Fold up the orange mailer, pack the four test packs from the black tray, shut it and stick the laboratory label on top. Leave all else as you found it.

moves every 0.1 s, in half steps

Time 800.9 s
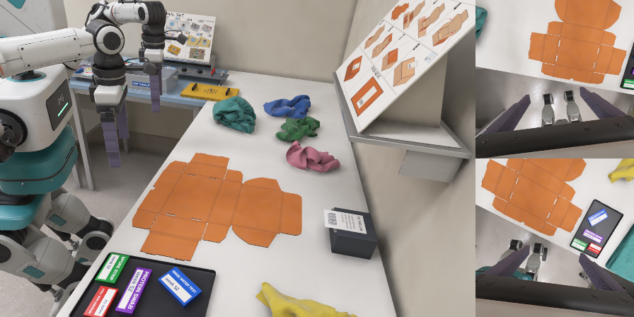C532 R430607420500600500516500401128e374551371 L437605494500600500516500401128e385552546

hold
R500494500 L500494500
R500480500e500482500 L500480500e500482500
R500464500e500464500 L500464500e500464500
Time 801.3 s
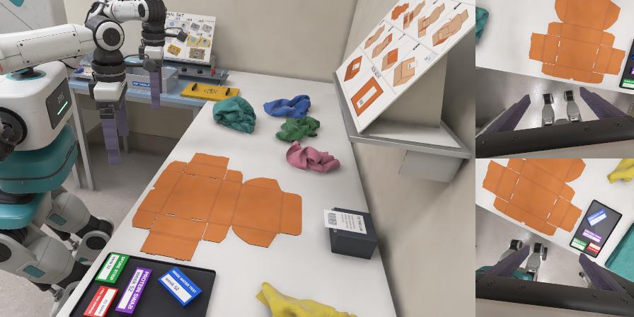C532 R430604419500600500516500401128e374549371 L437602494500600500516500401128e385550546

R500454500e500456500 L500454500e500456500
R500452500e500456502 L500452500e500458498
R500458500e500458500 L500458500e500458500
R500470500e500462498 L500472500e500460504
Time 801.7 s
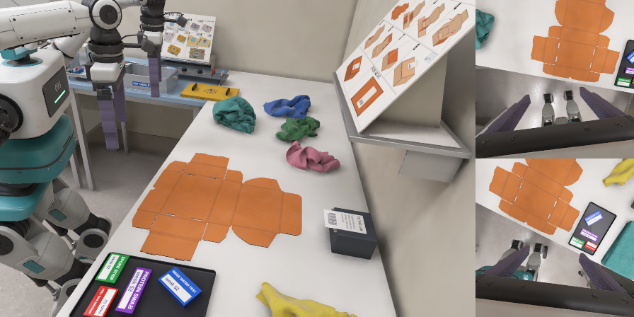C532 R430594420500600500516500401128e374540372 L437592494500600500516500401128e384541546

L500488500
hold
hold
hold
hold
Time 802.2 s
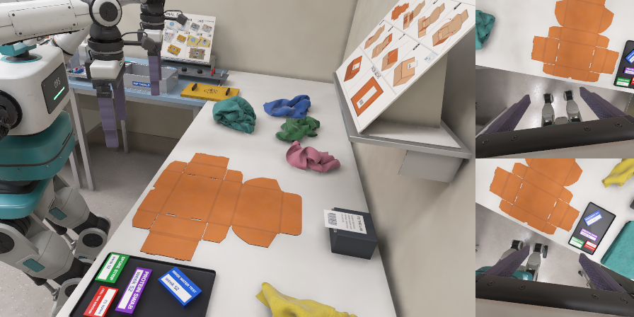C532 R430594419500600500516500401128e374537371 L437591494500600500516500401128e385538546

B501500498
B505500489
B513500473
L502500498 B522499456
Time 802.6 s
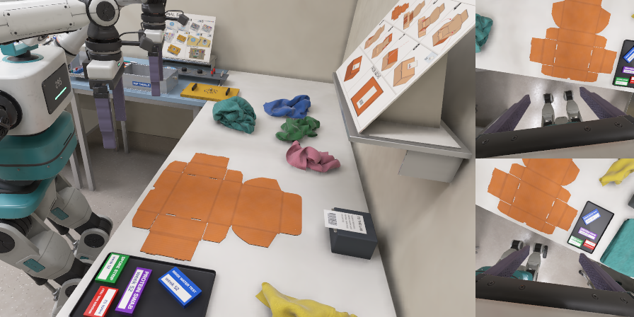C532 R430593416500600500512500401128e372537370 L440591491500600500512500401128e389538544

R502502498 B529498444
B532498438
R500500498 L500502498 B531499437
B528499443
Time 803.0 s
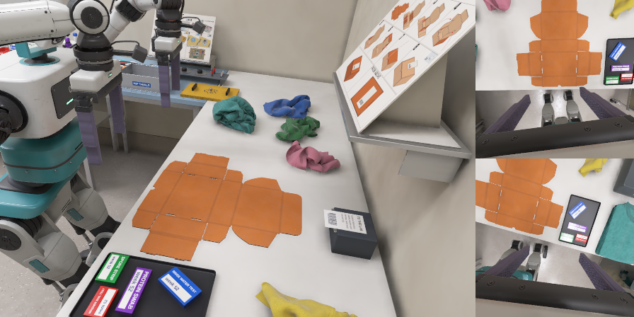C532 R431594399500600500494500400128e365537365 L454591471500600500494500400128e414538533

B523499454
L500498500 B515499470
B506500487
R499498503 L498498505
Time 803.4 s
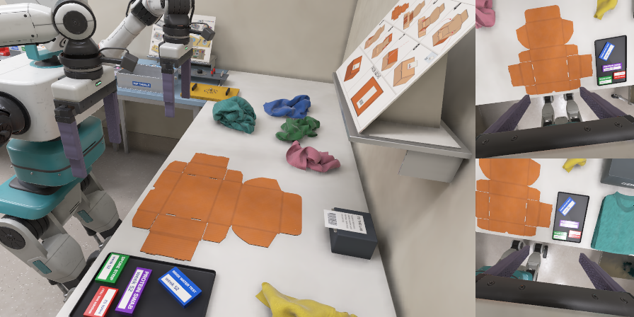C532 R430594390500600500484500401128e361537362 L460591459500600500485500401128e426538525

hold
R501500502
L501500497
hold
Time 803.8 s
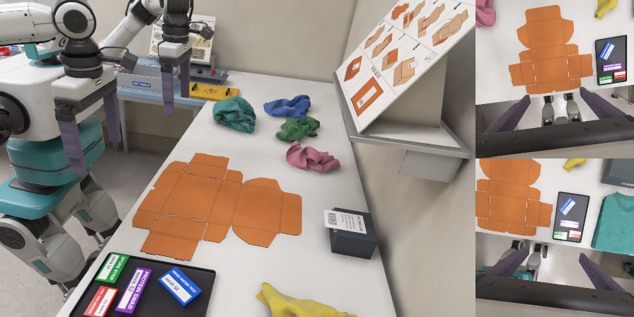C532 R430593391500600500485500401128e361537363 L460591460500600500485500401128e426538525

hold
hold
hold
E508504
E528515
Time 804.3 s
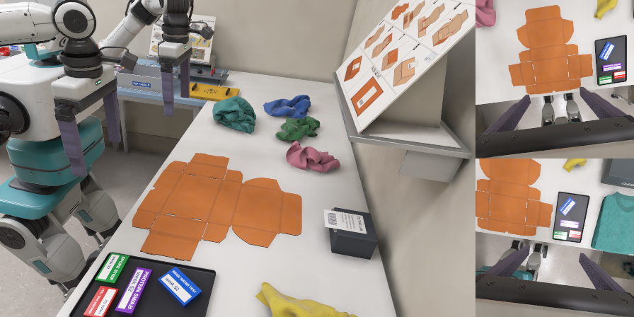C532 R430593391500600500485500401128e361537363 L460591460500600500485500401128e426538525

E551527
E560531
E547524
hold
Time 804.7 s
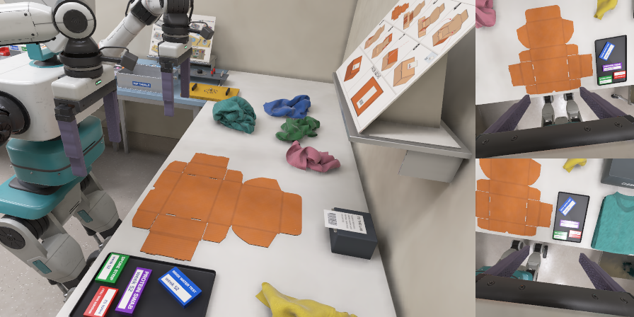C532 R430593391500600500485500401128e361537363 L460591460500600500485500401128e426538525

hold
hold
hold
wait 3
L504502500
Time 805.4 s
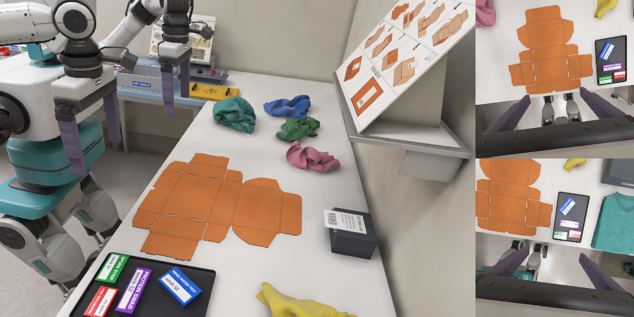C532 R430593391500600500485500401128e361537363 L460591460500600500485500401128e426538525

L514506501498504496500
L530514503495510490500
L549522505490516485500
L563528506490520479500
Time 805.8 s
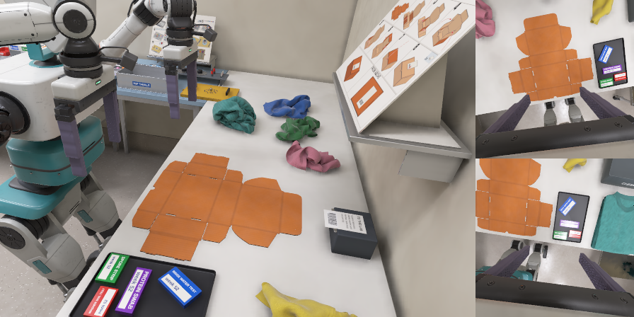C532 R430593391500600500485500401128e361537363 L466594460506600496478497403128e428540529

L577532507487526471500
L587534504487534465500
L591532503486542459500
L590528499485548453500
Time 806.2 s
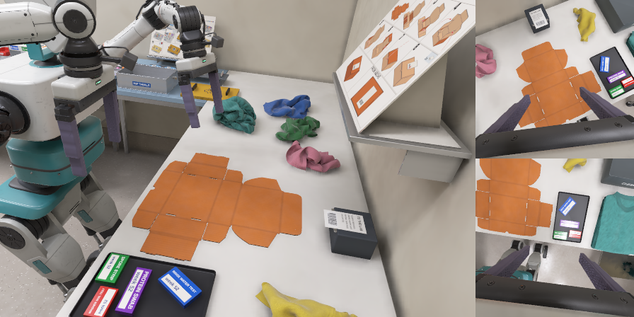C532 R430593391500600500485500401128e361537363 L484601461528594482453496412128e432545540

L582520494485554449500e520546580
L567508487486560443500e516554583
L549498483488564437500e508554584
L529498483491566433500e500556584
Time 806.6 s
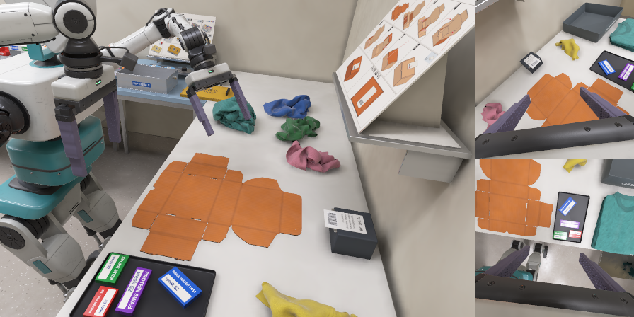C532 R430593391500600500485500401128e361537363 L499604458549574455421515440128e436555558

L507502487495566430500e494562583
L479506488497566430500
L450504487497564432500
L437498490501560432500
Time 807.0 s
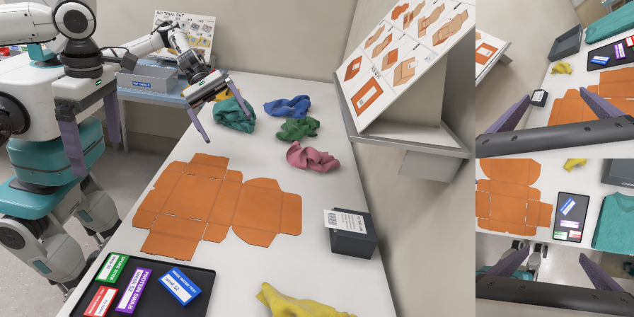C532 R430593391500600500485500401128e361538363 L497605456552549430418552476128e434569575

L458492500513550426500
L485492510523538425500
L495494511526530431500
L495496511524526439500
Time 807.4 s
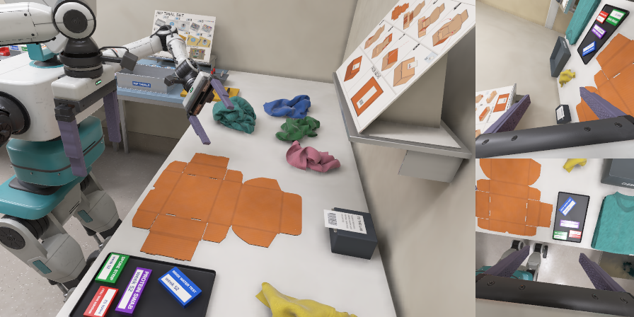C532 R430593391500600500485500401128e361537363 L489604457546531417455589508128e430573582

L493500509521522450500
L493502507516518462500
L492502505511514473500
L496500504506508483500
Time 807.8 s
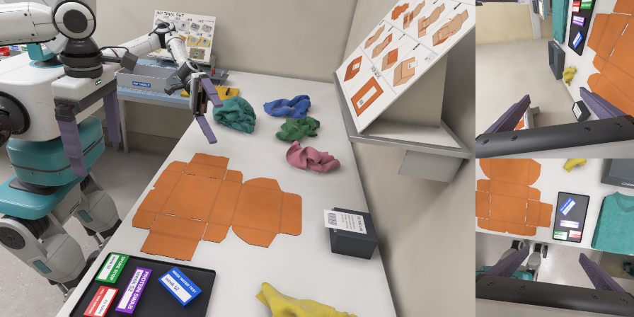C532 R430593391500600500485500401128e361537363 L487604458542527413491596525128e428571584

hold
L500502500
hold
hold
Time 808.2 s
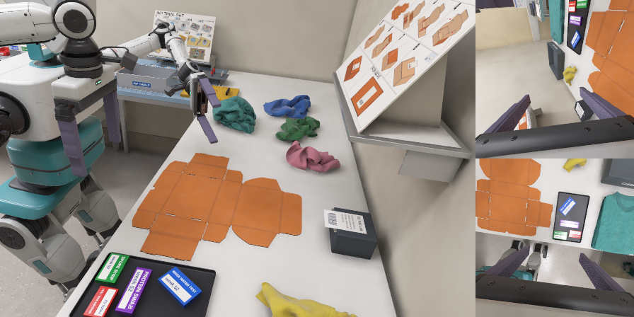C532 R430593391500600500485500401128e361537363 L487604459541526413496596527128e427571584

L500500500500500500500
L502496498502502496500
L501490492503508486500
L500480484507516469500
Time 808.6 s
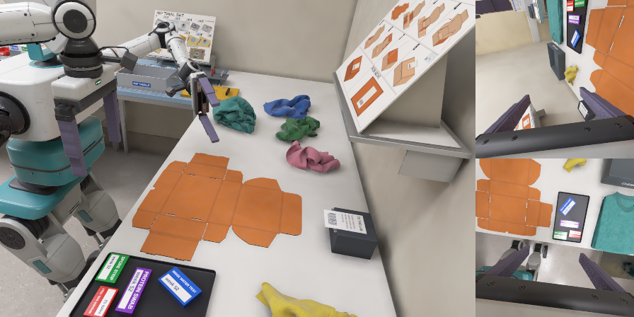C532 R430593391500600500485500401128e361537363 L487602457540524411505596528128e428570583

L498472476511524451500
L493468471516532432500
L485474467520540420500
L477484466526548411500
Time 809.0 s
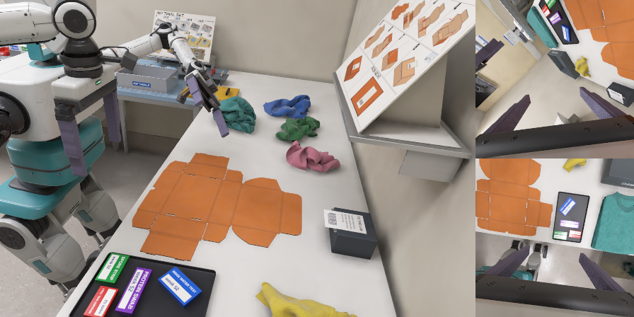C532 R430593391500600500485500401128e361537363 L485596451526518405560574530128e430570580

L471500471529552405500
L468520479531554403500
L471540489533556406500
L476556500536556412500
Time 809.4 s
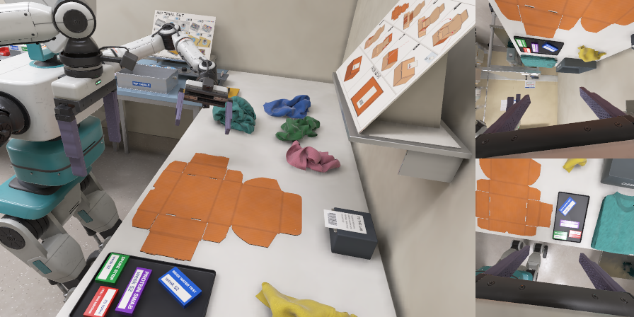C532 R430593391500600500485500401128e361537363 L478602447502530405600508504128e435569574

L485564511534552420500
L492562521532546433500
L499556526527538447500
L504544524522530462500
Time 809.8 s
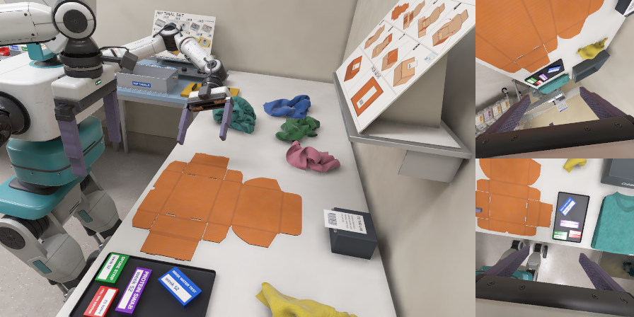C532 R430593391500600500485500401128e361537363 L477613451492549413590467472128e437569569

L504528516516520478500
L503512508507508491500
hold
L500500500
L500500498500500500500
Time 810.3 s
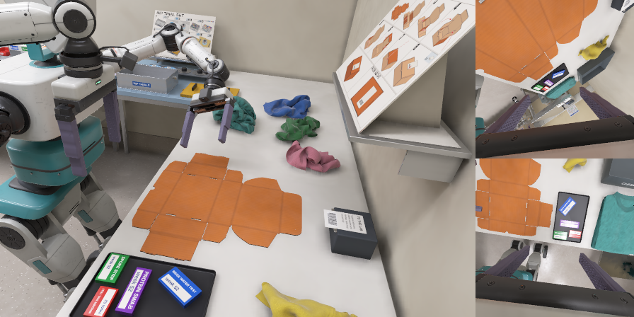C532 R430593391500600500485500401128e361537363 L477617453489556418583460462128e438568567

hold
R500500498
R501498488502504498500
R501494472504510496500
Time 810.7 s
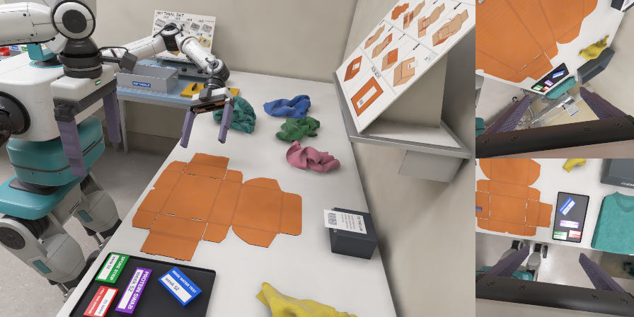C532 R430593390501600501483501401128e361538362 L477617453489556418583460462128e438568567

R500492454507516491500e470518477
R498492436511522489500e459528470
R496496422513526487500e454540462
R493504410517530486500e452552456
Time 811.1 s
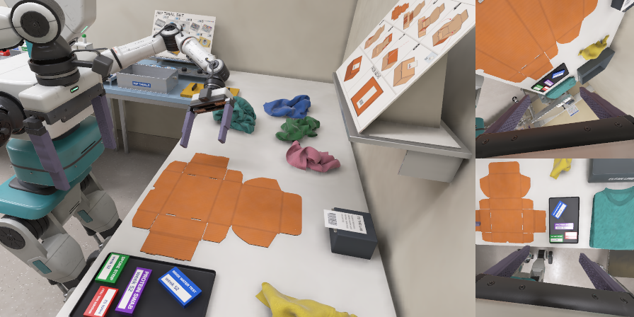C532 R429592377509599507469510406128e352544356 L477617453489556418583460462128e438568567

R491514406521532488500e451566454 L500500500
R489528407523532490500e456578456
R491544410525530490500e464592455
R494562422527526493500e474600458
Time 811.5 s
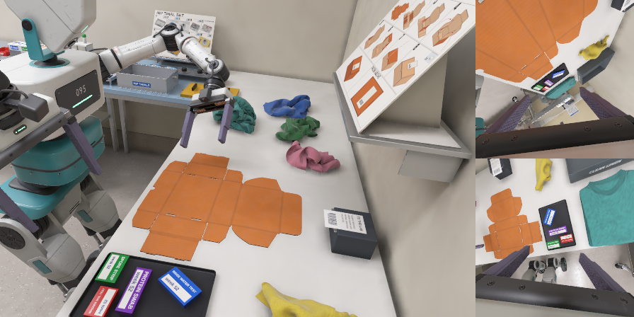C532 R427597357522595522450530419128e342562346 L477617453489556418583460462128e438568567

R502576440528522497500e491602465
R514586460528518499500e505604471
R524592482528512501500e520602478
R534592503524506504500e533596487
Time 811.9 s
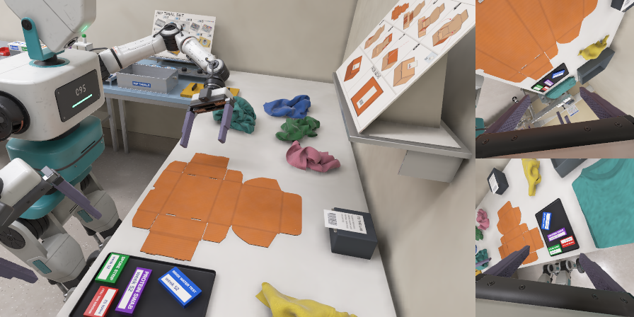C532 R429615348528587539441548435128e343585339 L477617453489556418583460462128e438568567

R542586520520502504500e545586492
R545576534517498504500e552576499 Le500504502
R548564544515494505500e557560503
R547550546511492505500e557548507
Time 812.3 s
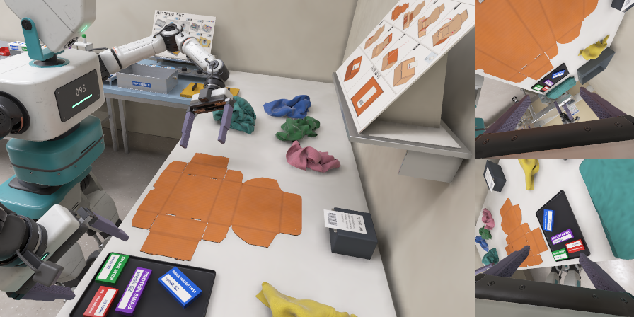C532 R439632354525582552440555442128e354602338 L477618453489556418583460462128e438569567

R540540544507492505500e547538510
R532530537504494504500e539526508
R523520528502496502500e527514505
R514510519
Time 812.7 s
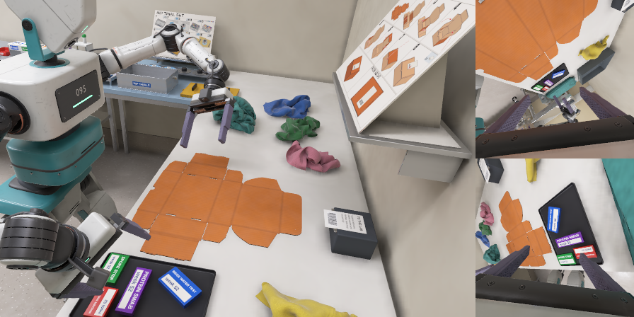C532 R447639362519580557441556441128e364608340 L477617453489556418583460462128e438569567

R505504508500498500500
hold
hold
hold
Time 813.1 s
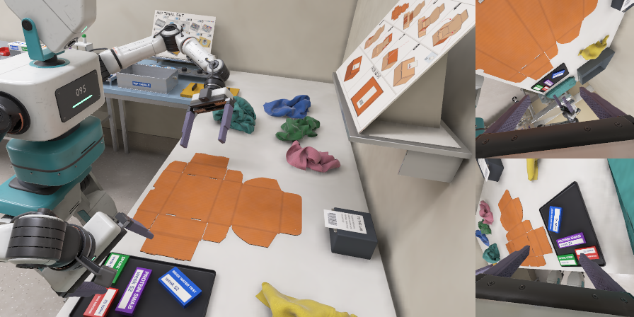C532 R447640363519580557442556441128e365608340 L477617453489556418583460462128e438569567

R523504534500498500460 L510528525511514493460
R547510566498496498460 L521554548521528484460
R558514581498496498460 L528566558524536480460
R556514579500496496500 L528566558526536477460
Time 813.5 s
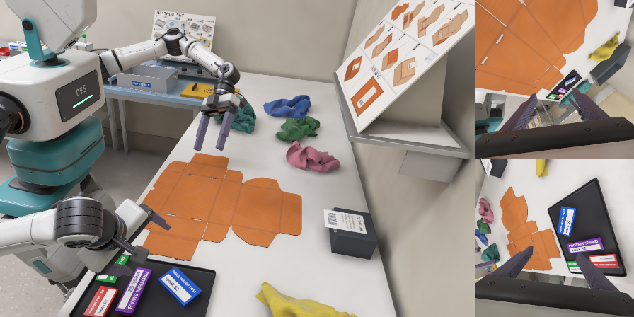C532 R457642377518581556444555439100e373613343 L482628463481569430568457440088e441571563

R555518575500494496460 L527566556526534477460
R555524573496492496460 L530566557528534477462
R555530573490488497500 L532566559528534475500e514500462
R553536569484484498500 L532564559528534475500
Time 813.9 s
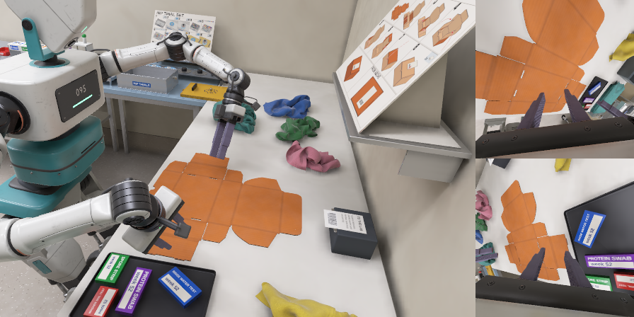C532 R470648392515583553450553431050e387617349 L489643476479584450541461417050e444573556

R550540563476480498500 L534564559528532475500
R550544561470476499500 L536564561528532477500
R550548559466474499500 L536562561530534477500
R550550555462472500500 L536560561528534475500
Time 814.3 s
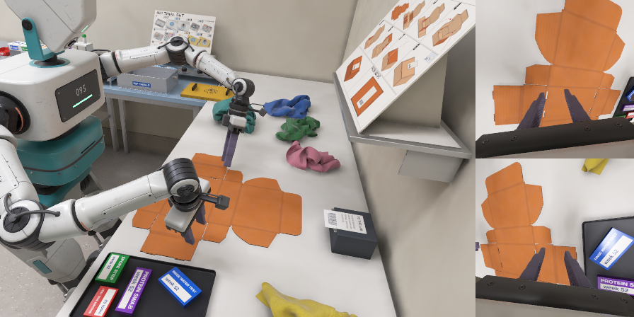C532 R479656404507592538462537415050e405617362 L496655487485594471516473405050e446576549

R549550553460472500500 L534558559526534475500e507516491
R547548552460472500500 L534556557526534477500e504518496
R536542541468478499500 L528548543520528482500e504520498
R525534526480486498500 L519536528513520487500e503520506
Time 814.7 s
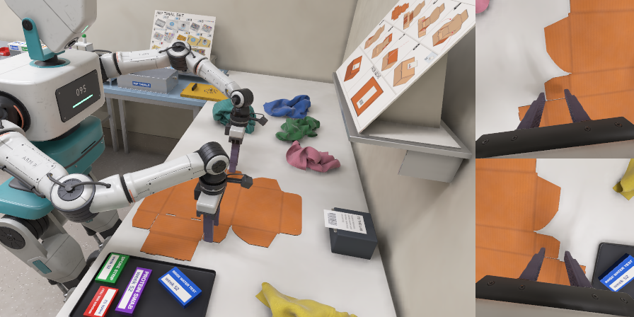C532 R490668415501600509482509402050e420613380 L504668499497600491487491401050e447580548

R513520511 L509518513507510491500e503514506
R504506504498498498500
L500500500500500500500
hold
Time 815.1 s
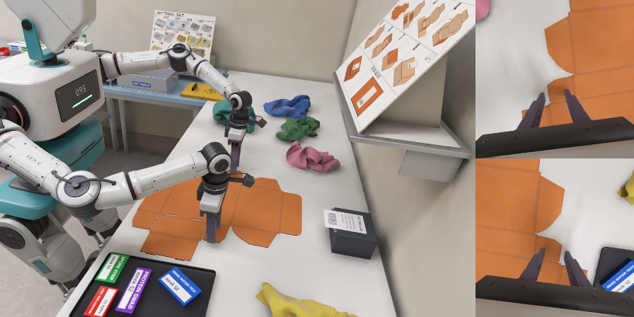C532 R491669416501600507484507402050e422613383 L504669500499600494483493402050e448581549

L500500500
R500502500 L500502498
R500516504500502500500 L502516496
R501528510 L501530494
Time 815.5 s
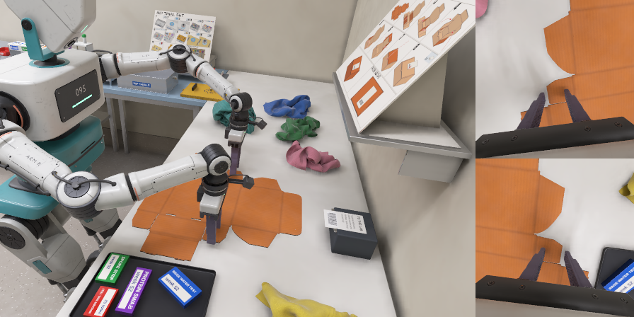C532 R491671417501600507483507402050e421614383 L504671500499600493484493402050e448582548

R502522516 L499524488
R502506518 L498506482
R501492514 L498492484
R501480510 L499480488
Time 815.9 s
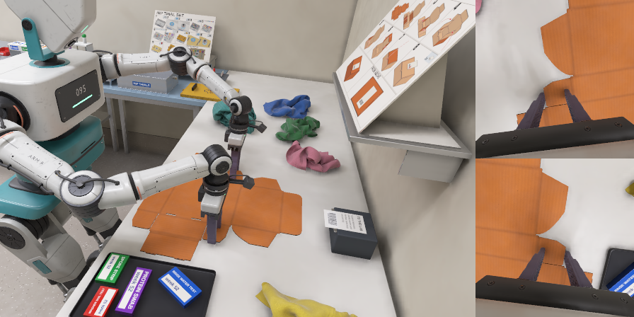C532 R491672419501600506483506402050e422614385 L505672498499600495484494401051e448584546

R502462516 L496462484
R502452522 L494452476
R506446538 L492448463
R507448552504498500500 L491450449
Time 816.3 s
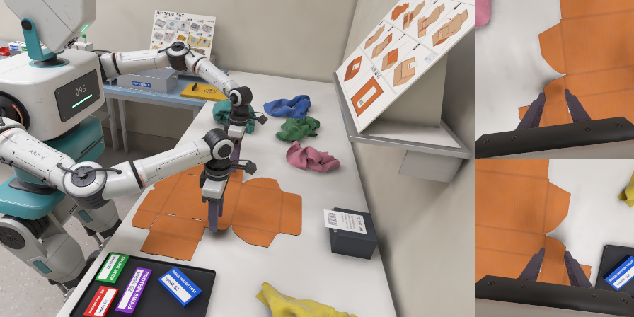C532 R492661423501600505483505402051e424610387 L504662494499600495484495401051e448579545

R509456567512498499500 L489456431488502501500
R511472577520500498500 L488470419480500504500e500492480
R512494583526500496500 L488494415474500504500
R512516579530500497500 L488518421470500505500
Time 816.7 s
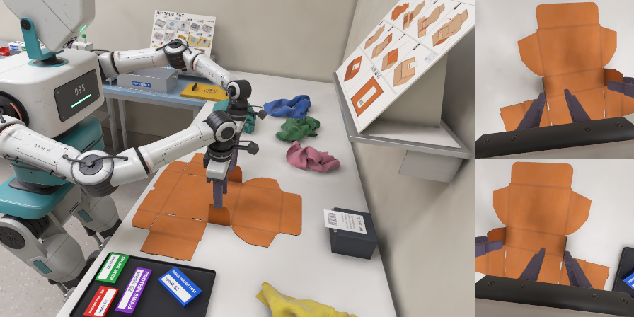C532 R495654438505598518483519403049e427606393 L501654478498598482484482403049e448576540

R510542563530500497500 L490542439468502505500
R508560543528500497500 L494560458473502507500
R506564524522500498500e483556492 L499562474478500504500
R501544514514500497500 L498542484484500502500
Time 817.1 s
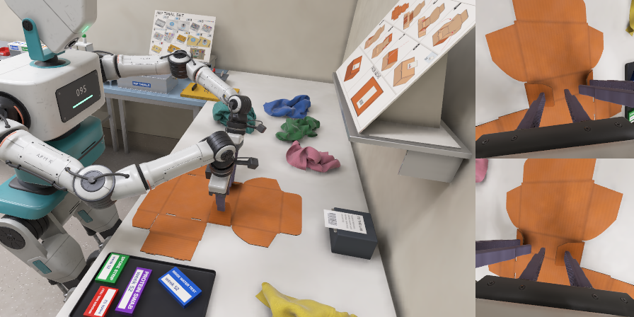C532 R496665447506593535484536408050e425615393 L500665470494594465485465408050e449586542

R499534508508500497500 L497534494
R500528504 L500528496
R502516500 L500518498
R502512500
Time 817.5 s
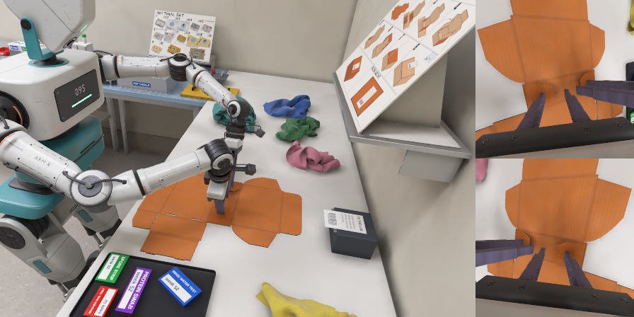C532 R496668448507593537485538409049e424619393 L499668469494593463484463408050e449589543

R502512504 L500512504
R503512510 L501512508
R503512514500500502500 L501512512
R504512516 L504512516
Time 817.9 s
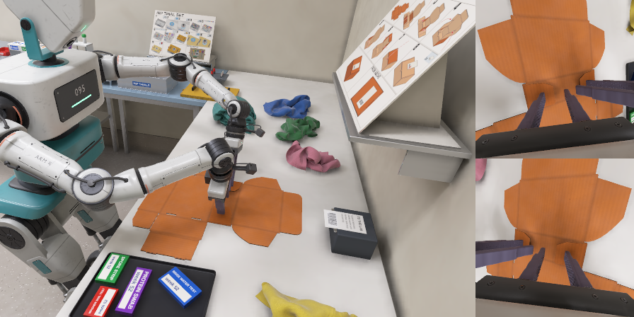C532 R496668448507593536484537408050e424618394 L500668470494593463484463409049e449589544

R503510514
R501504508500500500500 L501506508
R500472500492500501500 L501474508510500499500
R497436492484500504500 L502436516520500498500e494440482
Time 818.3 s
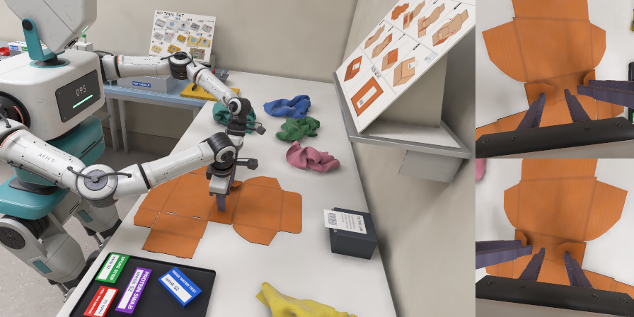C532 R497667449506594533484534407050e425616395 L500667472494594466484466407050e449587544

R495412468476500504500 L505412534526500496500
R485418445472500505500 L501418554530500495500
R457446434476500504500 L477446575524500498500
R427474433482500502500e478494422 L450474585518500498500
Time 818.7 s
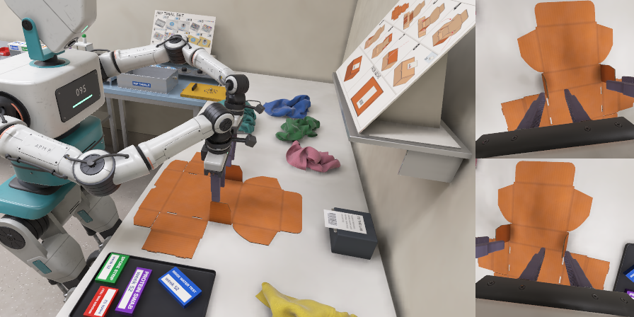C532 R490650438503599515483515403050e427605393 L497650486498599486484486402050e446573545

R410492440486500501500e464488401 L430490585514500499500
R401500449490500503500e461478405 L421498576512500499500
R396512464492500505500e456478414 L414512565
R395524478e452490424 L406522551504500502500
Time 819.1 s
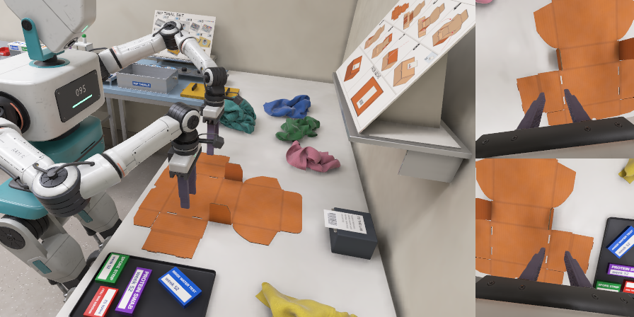C532 R468651428503600507483507402050e418602372 L480651502500600492484492402050e439566564

R395532490 L402530542
R393536494 L403534534
R397544498 L405542531
R406552501 L412550529e477530548
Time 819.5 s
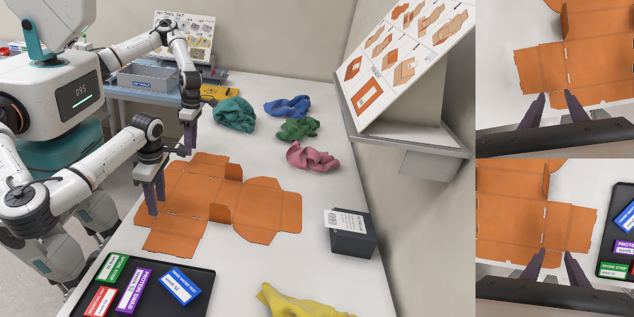C532 R446659427503600507483507402050e407606361 L460659509500600493484493402050e431567577

R430560503 L433560518e489542535
R458562504 L459562510e502548520
R480540502 L480540504e505534510
R494514501
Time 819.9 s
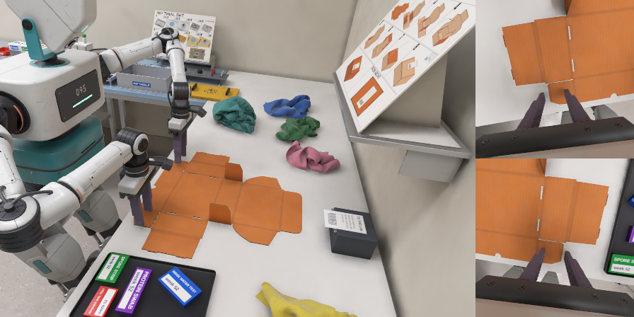C532 R438669428502600507483507402050e402611357 L452669512499600493484493402050e430575583

R498502500
hold
R500502500 L502504498
R502516500498498500500 L499518494
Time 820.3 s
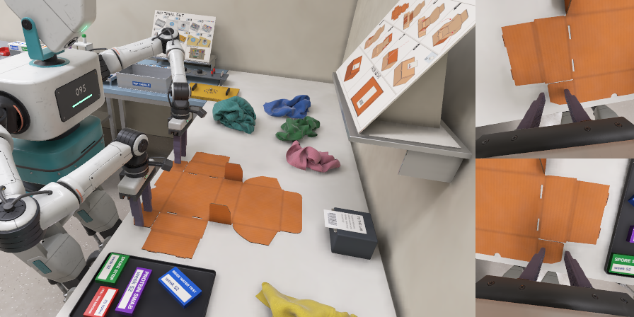C532 R438670428502600507483507402050e402611357 L452670511499600493484493402050e430575583

R502530502 L499530488
R503522510500498502500 L498522484
R504506516 L496506482
R504492516 L497492486
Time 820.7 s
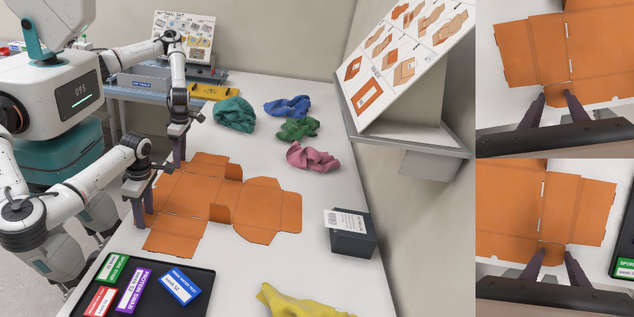C532 R438673429500600506484505401051e403613359 L451673509499600495484495401051e433577579

R501480512 L497480490
R502462516 L498462484
R502452524 L498452476
R506448538 L494448462496500500500
